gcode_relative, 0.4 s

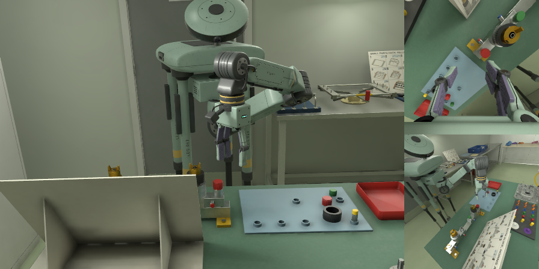R 687 -137 1049, 0 -1 -100, -91 -41 0, 61. Base. Camera 1548 -450 1425, -92 24 -32, 27 96 -5

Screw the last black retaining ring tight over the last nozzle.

G91 G1 X31.6 Y85.5 Z-14.5 A0.0 B0.3 C14.1 S60.6
